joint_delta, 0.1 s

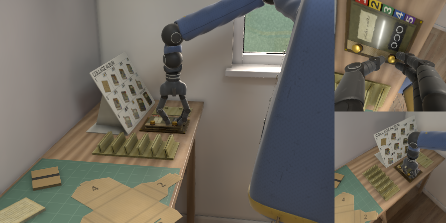R joints 110 55 -127 106 -67 4 -78, 715 -434 49, 1 -1 -100, -81 -59 0, 27, tips 0 -25 177, 15 24 178, -15 24 178. Torso joints 672. Base. Camera -86 861 654, 51 -79 -35, -85 -53 -2

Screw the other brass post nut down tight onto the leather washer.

R518496474505519506270500t500500500i500500500m500500500 B500500500
